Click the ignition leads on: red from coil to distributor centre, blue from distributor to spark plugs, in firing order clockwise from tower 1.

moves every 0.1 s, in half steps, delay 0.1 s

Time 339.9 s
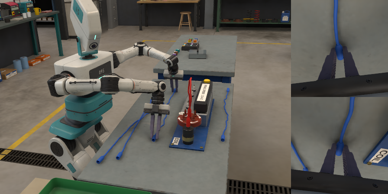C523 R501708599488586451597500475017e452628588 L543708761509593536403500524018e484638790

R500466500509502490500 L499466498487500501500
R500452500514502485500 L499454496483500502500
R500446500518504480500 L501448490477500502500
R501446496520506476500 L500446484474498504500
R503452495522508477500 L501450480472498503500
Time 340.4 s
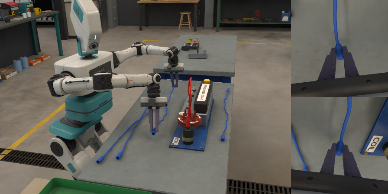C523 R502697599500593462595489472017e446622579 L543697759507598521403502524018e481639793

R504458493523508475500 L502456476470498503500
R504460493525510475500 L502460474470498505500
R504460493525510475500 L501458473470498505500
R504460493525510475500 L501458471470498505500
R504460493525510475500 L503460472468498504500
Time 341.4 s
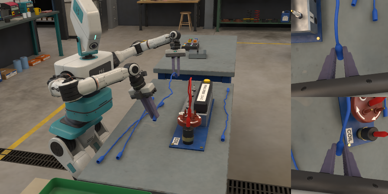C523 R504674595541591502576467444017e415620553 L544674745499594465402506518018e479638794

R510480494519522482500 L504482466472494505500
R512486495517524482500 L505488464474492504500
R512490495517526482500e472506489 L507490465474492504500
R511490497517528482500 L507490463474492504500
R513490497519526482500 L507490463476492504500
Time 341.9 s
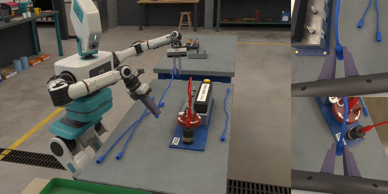C523 R507670593557582506555467423017e406623548 L545670735498582443401505510018e478639794

R514490495521524483500 L505490464476492506500
R512490493521526483500 L505490464474494506500
R511490497521524483500 L507490465474494506500
R511490497521524483500 L507490465476492506500
R514490501520524485500 L505490464478492507500
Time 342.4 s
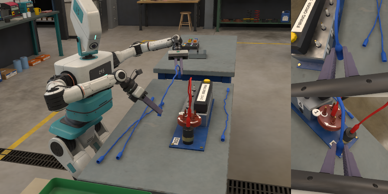C523 R510667592571570505530476408017e401627546 L547667725499567425400500502018e478640794

R518492511517526488500 L505490462480494505500
R524492527514528493500 L506492458483494504500
R529496540511530499500e570480526 L505496454486492505500
R532498552507534504500 L504496453491490504500
R534496560503536505500 L504496452495490503500
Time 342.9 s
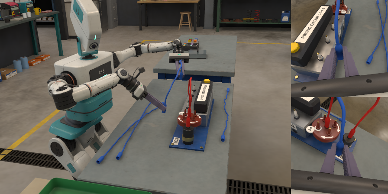C523 R516665598576565495503488401017e409627548 L549665714501554416400495495018e477640794

R535498565501536502500 L504496452495490503500
R535498565502536500500 L505496450493490502500
R535496565502538500500 L505496450493492502500
R535494565500538498500 L504496452495492503500
R535496567500536494500 L502498451495490505500
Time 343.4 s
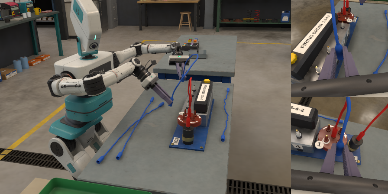C523 R526665616568567471469490405017e438621569 L550664700507550414401492487018e479640794

R535496567498534491500 L502496451493490504500
R536496561498532491500e554494615 L505496450493492502500
R537498551498530491500e540498609 L506498450494492500500
R538500528497526489500 L507502448494494499500
R542502506497520487500 L507504448495496497500
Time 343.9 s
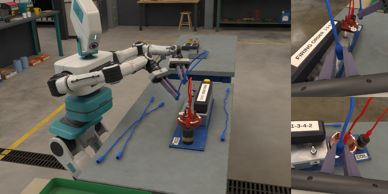C523 R536664631559562449440491420017e454619600 L551664686513546412403488479018e482638792

R548504481497514487500e504508524 L509506447496496493500e520480485
R549508463497508489500e506516510 L511510447494496490500e521478483
R549510453499506489500 L511508447495498488500
R550510451499506489500 L511512447497498489500
R544506455497506489500 L510510453496498491500
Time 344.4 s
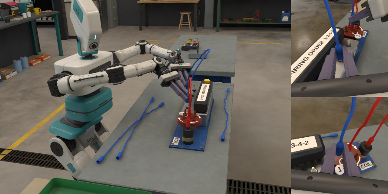C523 R549666623559555441431497428017e457623609 L554666672519540411403495477018e488634787

R536506464496506491500 L510508461496498491500
R527504474498504493500 L507504473
R517504484 L502502482499500498500
R508500494500500498500 L502500492
R502498499500500498500 L500500498500500498500
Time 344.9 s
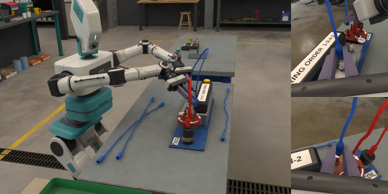C523 R557667615560550437428499431017e458627610 L556668663522537410403500476018e494632782

L500500500
hold
hold
hold
hold
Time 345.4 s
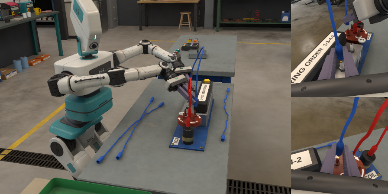C523 R557667616560550438428500431017e458627610 L556668663522538410403500476018e494632782

hold
R498510500 L500508500498500500500
R498522500 L502518500496500499500
R499532498 L502524500496500499500
R498534500500500502500 L502530500
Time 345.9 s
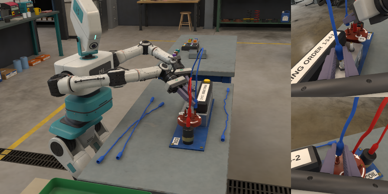C523 R556670615560550438428500431017e458628610 L556670663522536409403500476018e494633782

R498536500 L502534500
R500538500502500500500 L500540498
R502546499503500503500 L500546498504500501500
R503558497506500508500 L500564498512500503500
R503558497508500510500 L501566496515500506500
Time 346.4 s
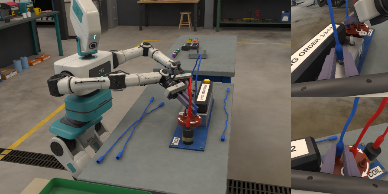C523 R556678616560550438428500431017e459633610 L556677663523535409403501476018e495636781

R503564497509500513500 L501574496516500508500
R503556497 L501568496
L500566498
hold
R503554497 L501562496
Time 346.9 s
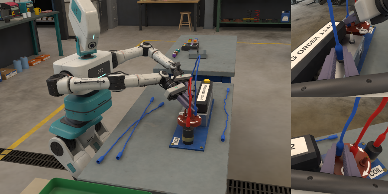C523 R556680616560550438428501431017e459635610 L556679663524537410403502475018e496637780

R503540497506500508500 L500546498509502506500
R503522497505500505500 L500526498503502503500
R500508498501500504500 L500510498501502502500
R500498498500502502500 L500498498500502502500
R500496498 L500496498
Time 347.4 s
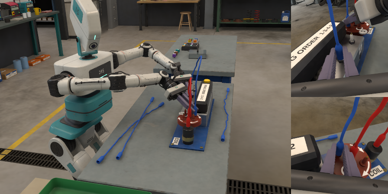C523 R556680616560550438428500430017e459634609 L556679663523536409403501476018e495637781

hold
R500494498498500500500 L500496498498500500500
hold
hold
hold
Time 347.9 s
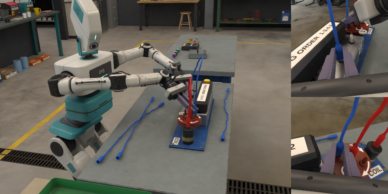C523 R556680616559551438428500431017e459633610 L556679663522536409403500476018e495637781

R500496498498500500510 L500496500498500500510
R500496498498500500508 L500496500498500500508
hold
hold
R498502501500500500500
L498502500500500500500
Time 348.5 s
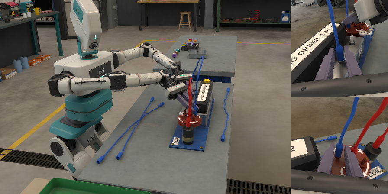C523 R556679615560550437428500431025e459633610 L556678663522535409403500476026e495637781

R497500503 L497500503
R494496509 L496498509
R485490517 L495494521
R475484527500498500500 L491488537
R464478534500494502500 L488484548502500499500
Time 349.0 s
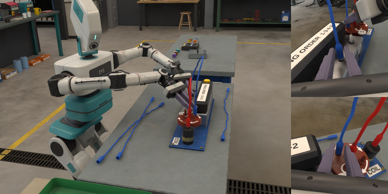C523 R554677618560550438428500431025e459632610 L555677667523535409403500476026e493637783

R456478543499488506500 L485482558504500499500
R450480549496482509500 L484484564506500500500
R446484557495474511500 L483486566508502500500
R446490552493470513500 L484490562511502499500
R447494540490470516500 L486492554515502498500
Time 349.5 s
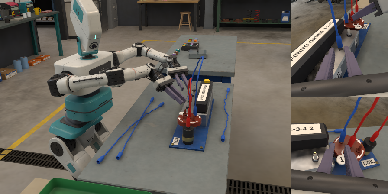C523 R542672630566552446439494421025e457625604 L552673682523539411403502476026e481639792

R447500522489474520519 L489496545519502497519
R451508498488478524500 L492500533521502497500
R454512478485482525500 L495502521525502498500
R456516462482486529500 L499504514528502497500
R456518454482488531500 L499506510528502495500
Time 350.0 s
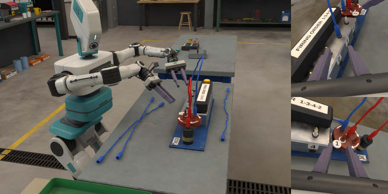C523 R527673632566560455464473411044e453620595 L549672693523556420403510479045e476641795

R455518451484486531500 L498506510530504495500
R455518451484486531500 L498506510530504497500
R455518451486486531500 L498506510530504497500
R456518452486484531500 L497506512530504497500
R456516452486484531500e473484466 L493506513530504497500
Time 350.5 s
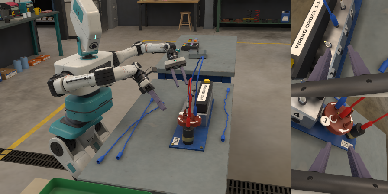C523 R515678619554571454487453413044e447617584 L548674696523575438403518486045e481638792

R454514453486484531500 L488506514530504497500e521482483
R454512453488484532500 L483508516529504499500e519478482
R456510452488484530500 L479510517529504499500
R455510451490482531500 L475512518531506500500
R454508453490482532500 L470512519531506500500
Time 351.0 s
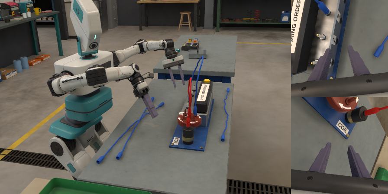C523 R503681606540578452517443420044e440614575 L544676701522589460403523496045e487633788

R454508453490482532500 L470510519529506499500
R454506453492482531500 L472510520529506501500
R454506453492480531500 L472510520529506501500
R456508452492480531500 L470510519531506502500
R456510452494480532500 L465514522531506502500
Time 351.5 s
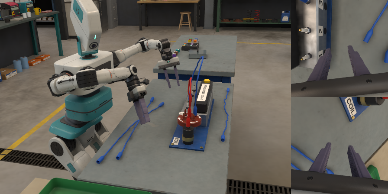C523 R490683593525584452548446431044e431613566 L536679706521597485403522508045e491630784

R454512453496480532500 L463518524528506503500e513480483
R454516453496480532500 L457522524528506503500
R454518453496480532500 L452524525530506503500
R454522453497480530500 L448528528530506503500
R454524453498480531500 L445530529530506503500
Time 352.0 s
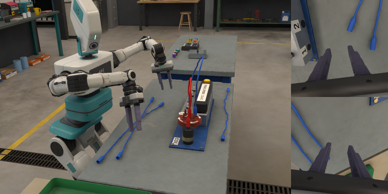C523 R478687580509587452574462444044e422614559 L525684713519598511403517519045e495625779

R454522453498480532500 L443532529530506505500
R455522451500480531500 L444532527530504505500
R455522451500480531500 L446530527528504505500
R455522456501480529500 L448528526527506507500e523490465
R462518462502482525500 L453524523523504506500e522490462
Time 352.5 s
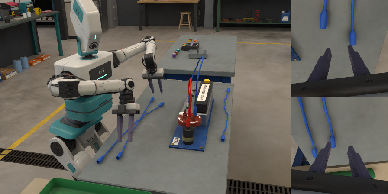C523 R465693567493587452591486461044e414618553 L510693720517592536404507527045e501624772

R471514468501486521500 L463518517519502505500
R479510478500490515500 L474514512514502503500
R488506489502494509500 L486508507508502502500
hold
L500500502
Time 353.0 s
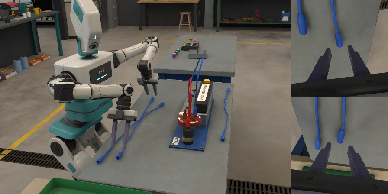C523 R459696561485587453596500470044e409620550 L502696724516586548405501530045e505623764

R500500500
L500500500
R500504500e503494503 L500504498
R502516500 L500516498
R502530500 L500528500500498500500
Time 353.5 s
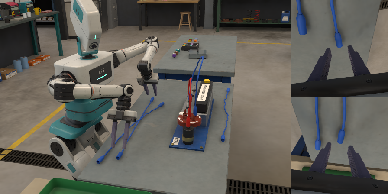C523 R459697561485587452595500470044e409620550 L502697724516586548405500530045e505623764

R502542499 L498538500
R502542500 L500538500
R502532500 L500532500
R500522500 L500522498
R500514500 L500514500
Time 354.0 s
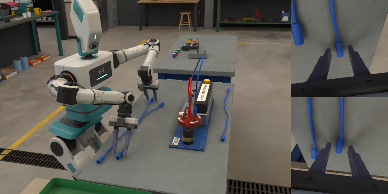C523 R459707561485587452595500470044e412624550 L502706724515586548404500529045e507627762

R500508500 L500508500
hold
hold
R500500500500500500460 L500500500500500502460
R500500500500500500460 L500500500500500500460
R500500500500500500460 L500500500500500500460
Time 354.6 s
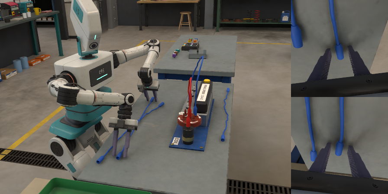C523 R459708561485587452595500470044e412625550 L502708724515586548404500530045e508628762

R500502500500500500462
hold
L500500498500500500473
hold
hold
